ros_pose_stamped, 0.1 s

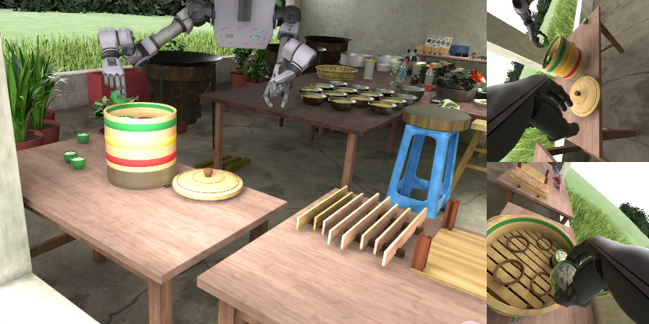R 530 -491 335, -1 0 -100, 93 37 -1, 53, tips 15 12 125, 23 79 126, 5 80 125, -12 43 56, -28 39 52. L 536 130 321, 35 0 -94, 0 100 0, 32, tips 15 -23 124, 23 -70 125, 5 -70 126, -11 -40 66, -27 -37 59. Base. Camera 2255 -88 711, -94 5 -35, 4 100 5
right_pose: {position: {x: 0.5305, y: -0.4912, z: 0.3354}, orientation: {x: -0.559, y: -0.829, z: 0.001, w: 0.004}}
right_gripper: {position: 0.0528}
right_thumb: {thumb_x: 0.0146, thumb_y: 0.0117, thumb_z: 0.1246}
right_index: {index_x: 0.0234, index_y: 0.0795, index_z: 0.1256}
right_middle: {middle_x: 0.0050, middle_y: 0.0796, middle_z: 0.1255}
right_ring: {ring_x: -0.0118, ring_y: 0.0426, ring_z: 0.0557}
right_little: {little_x: -0.0276, little_y: 0.0395, little_z: 0.0516}
left_pose: {position: {x: 0.5356, y: 0.1304, z: 0.3212}, orientation: {x: -0.002, y: 0.984, z: -0.002, w: 0.178}}
left_gripper: {position: 0.0322}
left_thumb: {thumb_x: 0.0149, thumb_y: -0.0230, thumb_z: 0.1244}
left_index: {index_x: 0.0226, index_y: -0.0704, index_z: 0.1253}
left_middle: {middle_x: 0.0050, middle_y: -0.0701, middle_z: 0.1258}
left_ring: {ring_x: -0.0113, ring_y: -0.0404, ring_z: 0.0662}
left_little: {little_x: -0.0270, little_y: -0.0374, little_z: 0.0594}
base: {forward: 0.0000, left: 0.0000, turn_left: 0.000}

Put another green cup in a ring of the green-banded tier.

right_pose: {position: {x: 0.5394, y: -0.4393, z: 0.3186}, orientation: {x: -0.590, y: -0.808, z: 0.000, w: 0.004}}
right_gripper: {position: 0.0383}
right_thumb: {thumb_x: 0.0159, thumb_y: 0.0300, thumb_z: 0.1225}
right_index: {index_x: 0.0225, index_y: 0.0696, index_z: 0.1246}
right_middle: {middle_x: 0.0050, middle_y: 0.0695, middle_z: 0.1235}
right_ring: {ring_x: -0.0116, ring_y: 0.0426, ring_z: 0.0556}
right_little: {little_x: -0.0273, little_y: 0.0392, little_z: 0.0519}
left_pose: {position: {x: 0.5356, y: 0.1303, z: 0.3212}, orientation: {x: -0.002, y: 0.984, z: -0.002, w: 0.178}}
left_gripper: {position: 0.0320}
left_thumb: {thumb_x: 0.0152, thumb_y: -0.0235, thumb_z: 0.1243}
left_index: {index_x: 0.0227, index_y: -0.0704, index_z: 0.1253}
left_middle: {middle_x: 0.0050, middle_y: -0.0696, middle_z: 0.1257}
left_ring: {ring_x: -0.0114, ring_y: -0.0404, ring_z: 0.0663}
left_little: {little_x: -0.0273, little_y: -0.0373, little_z: 0.0587}
